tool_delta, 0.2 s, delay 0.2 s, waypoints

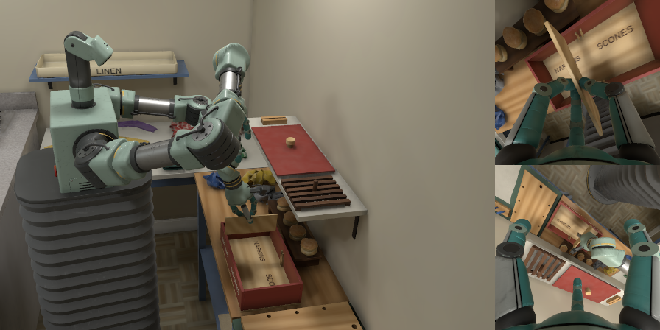R -27 609 1214, 0 100 0, -33 0 94, 142, tips 0 -82 147, 71 41 147, -71 41 147. L 45 953 1349, 36 93 8, 22 0 -97, 1, tips 0 11 146, 7 -5 144, -3 -5 145. Base. Camera 1156, 2 49 87, 100 -4 0

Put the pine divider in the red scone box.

R500500500500500500500 L515531518500499500518t500477486i476514481m523516479
